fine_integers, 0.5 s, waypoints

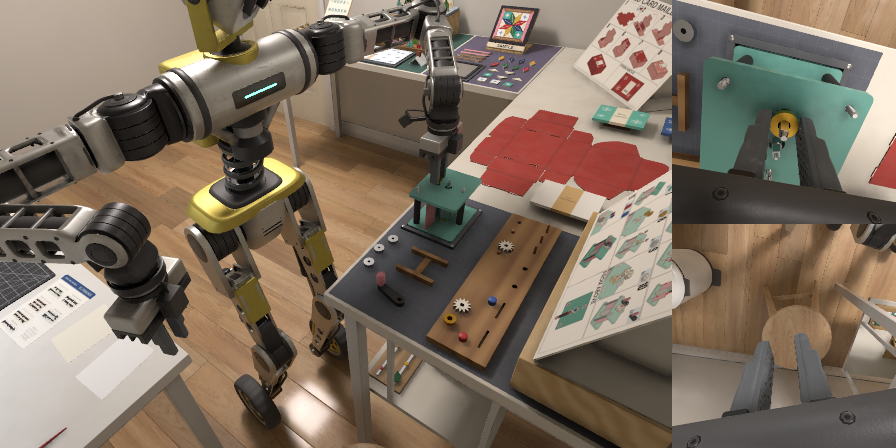R 301 -358 195, 0 0 -100, -50 87 0, 20. L 308 313 130, 0 0 -100, -12 99 0, 23. Base. Camera 763 -420 715, -57 50 -65, 71 70 -8
30096,-35776,19465,-8081,30346,26,1988,30779,31311,13026,-1849,31317,-21,2298,0,0,0

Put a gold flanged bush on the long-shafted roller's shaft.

30097,-35778,19462,-8081,30346,27,1988,30749,31436,12699,-1849,31314,-632,0,2,-6,1
